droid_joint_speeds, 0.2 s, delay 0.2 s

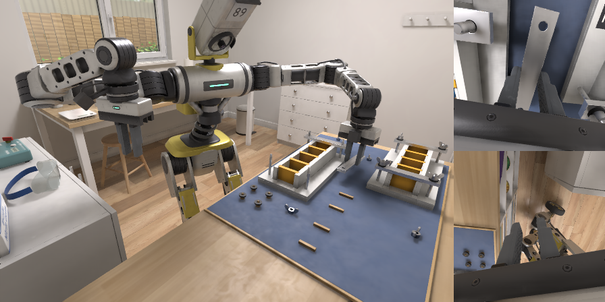R joints 121 80 -98 119 -74 108 92, 330 -350 201, 0 0 -100, -78 -62 0, 22. L joints 101 60 -106 97 -86 83 138, 457 324 63, 0 0 -100, 98 22 0, 25. Torso joints 370. Base. Camera 904 -432 452, -78 46 -42, 50 86 1

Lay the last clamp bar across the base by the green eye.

[0.00, 0.00, 0.00, 0.00, 0.00, 0.00, 0.00, 0.80, 0.14, -0.49, 0.14, 0.27, 0.19, 0.09, -0.74, 1.00, 0.001, 0.000, 0.000, 0.00]
